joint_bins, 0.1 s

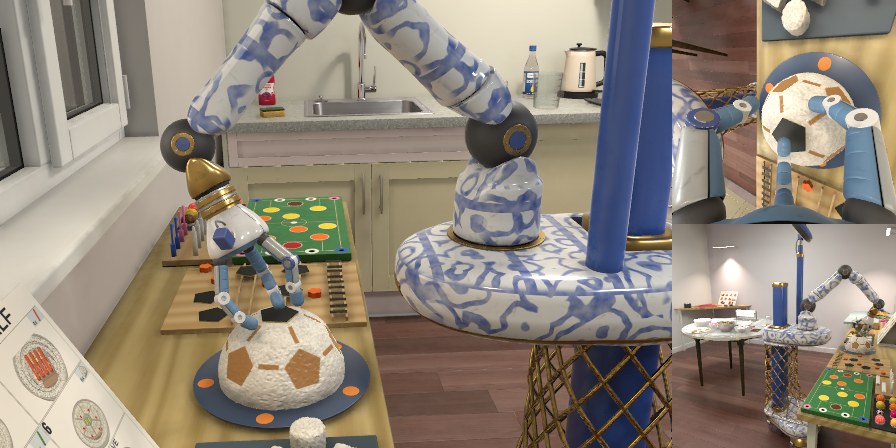R joints -13 40 3 98 20 66 32, 420 189 140, -44 24 -87, 76 -41 -50, 63, tips 0 -40 147, 35 20 147, -34 20 147. Torso joints 577. Base. Camera 352 1041 536, -2 -95 -31, -100 3 -2

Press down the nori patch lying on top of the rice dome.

128 129 128 128 128 128 128 114 128 128 128 128 128 128 128 128 128 128 128 128 128
